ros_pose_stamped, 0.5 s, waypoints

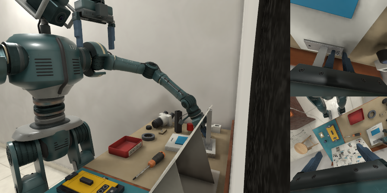R 351 13 482, 0 0 -100, 0 100 0, 110. L 559 511 42, 48 15 -87, -28 96 1, 23. Base. Camera 829 -347 418, -61 77 -18, 79 62 -2
right_pose: {position: {x: 0.3508, y: 0.0133, z: 0.4824}, orientation: {x: -0.001, y: -1.000, z: 0.000, w: 0.000}}
right_gripper: {position: 0.1100}
left_pose: {position: {x: 0.5586, y: 0.5106, z: 0.0415}, orientation: {x: -0.134, y: 0.957, z: 0.041, w: 0.255}}
left_gripper: {position: 0.0235}
base: {forward: 0.0000, left: 0.0000, turn_left: 0.000}

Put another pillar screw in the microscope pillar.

right_pose: {position: {x: 0.3510, y: 0.0132, z: 0.4825}, orientation: {x: -0.001, y: -1.000, z: 0.000, w: 0.000}}
left_pose: {position: {x: 0.4683, y: 0.5549, z: 0.1388}, orientation: {x: -0.387, y: 0.892, z: -0.033, w: 0.233}}
